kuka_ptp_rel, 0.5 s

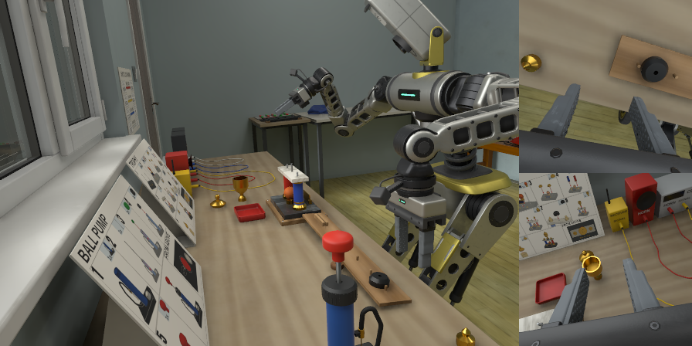R joints 18 57 15 138 -132 93 34, 436 -352 315, 84 -8 -53, -9 -100 0, 40. L joints 113 82 -123 93 -87 79 14, 390 483 114, 0 -1 -100, 8 -100 1, 56. Torso joints 339. Base. Camera 767 1084 463, -16 -95 -25, -98 18 -8

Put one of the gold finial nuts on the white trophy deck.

L: PTP_REL {A1 -3.78, A2 1.89, A3 -0.10, A4 -9.47, A5 1.00, A6 -3.26, A7 8.38}
L: GRIP(53.5)
